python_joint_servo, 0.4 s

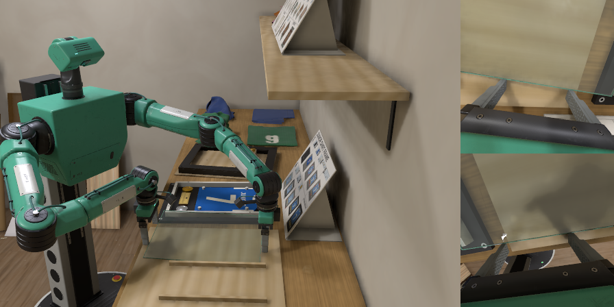R joints 71 29 -85 118 75 -89 60, 440 -41 28, -4 8 -100, 47 -88 -9, 110. L joints 86 8 -103 37 96 -83 -123, 791 145 26, -5 8 -100, -47 88 9, 110. Torso joints 599. Base. Camera 1427 -986 831, -53 77 -36, 83 57 -1
right.servo_j([1.231, 0.506, -1.490, 2.057, 1.309, -1.552, 1.040])
right.gripper.move(0.110)
left.servo_j([1.500, 0.138, -1.797, 0.645, 1.671, -1.451, -2.147])
left.gripper.move(0.110)
torso.move(0.599)
base.move(0.000, 0.000, 0.000)

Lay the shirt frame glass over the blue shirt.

right.servo_j([1.230, 0.502, -1.487, 2.044, 1.292, -1.540, 1.035])
left.servo_j([1.500, 0.147, -1.789, 0.670, 1.678, -1.466, -2.133])
